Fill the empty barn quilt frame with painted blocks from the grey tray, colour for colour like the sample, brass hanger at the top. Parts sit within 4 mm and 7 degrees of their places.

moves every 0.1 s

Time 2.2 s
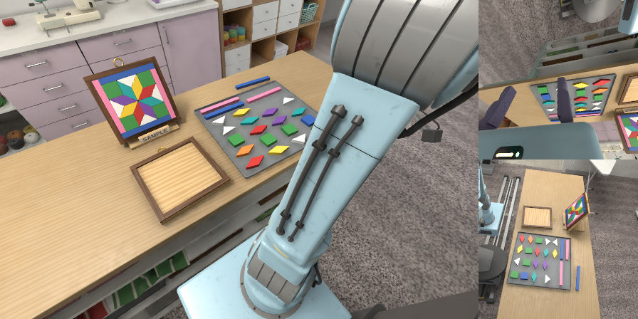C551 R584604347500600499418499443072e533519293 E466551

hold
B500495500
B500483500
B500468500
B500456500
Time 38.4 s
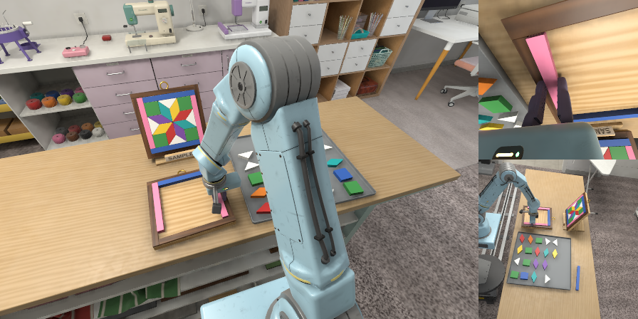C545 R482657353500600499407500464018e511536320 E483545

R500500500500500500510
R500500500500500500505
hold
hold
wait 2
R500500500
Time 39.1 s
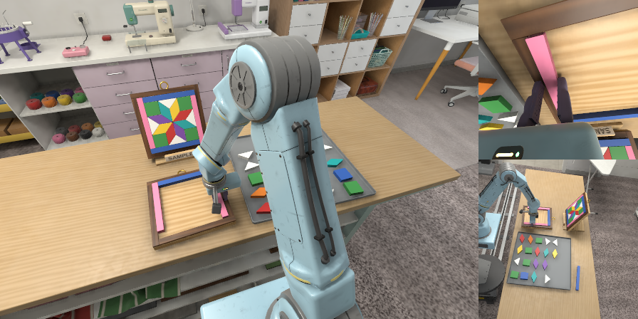C545 R481657353500600499407500464023e511536320 E483545

R499500499
hold
hold
hold
R500494500
R499488500500500500477
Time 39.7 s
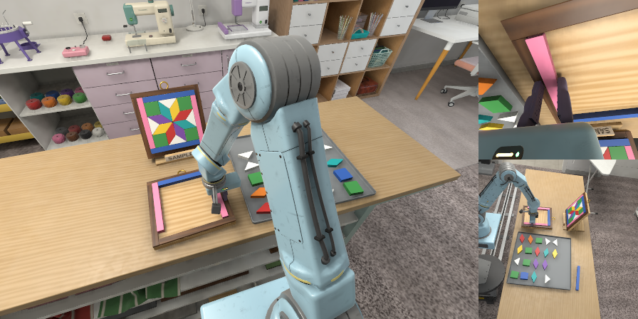C545 R481657353500600499407500464023e511536319 E483545

R501484503500499499500
R505484509500497498500
R512485521501493497500
R519488533501489496500
R525492544501486495500
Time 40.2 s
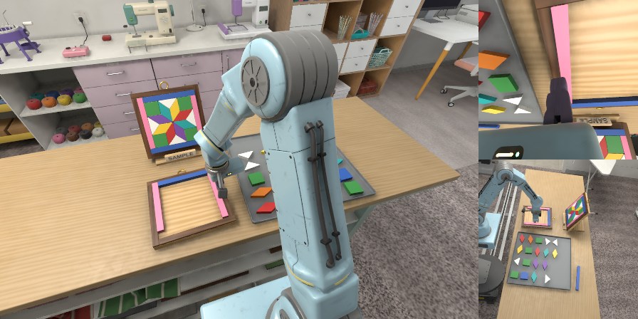C545 R486648362504600500411504455000e515534318 E483545

R529496550502483494500
R530499553503482494500
R530500553503482494500
R530500554504483493500
R530499554504483494500
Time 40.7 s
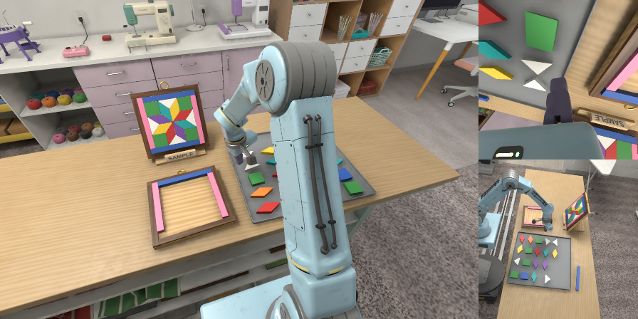C545 R502647390514599508431515429000e520541331 E483545

R529499553504482495500
R530500554505482495500
R529500554506483495500
R529499554506482495500
R529499555506482495500
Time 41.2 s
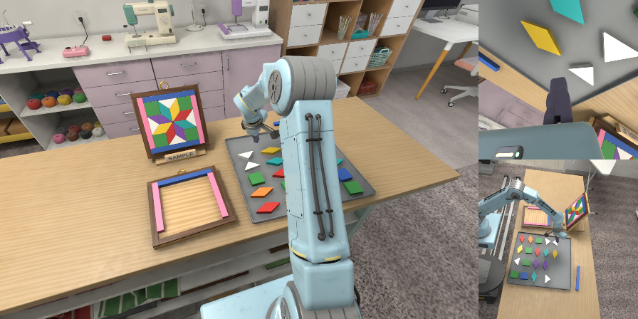C545 R518647420518596521461527412000e528551343 E483545

R528500554506482496500
R528500554507482497500
R528500555507482497500
R527504555507482497500
R526509554507483498500
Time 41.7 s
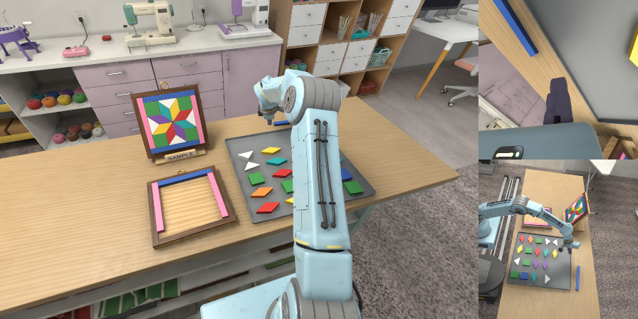C545 R533647450514592537494539408000e539568356 E483545

R526512551507483499500
R523514547507484499500
R519514539506487500500
R515516532505490500500
R510513521504493500500
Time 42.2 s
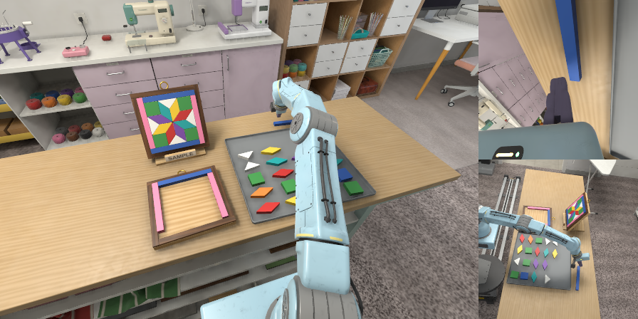C545 R544654471505588548516547413000e547595367 E483545

R504510511
R500505505501499500500
hold
hold
hold
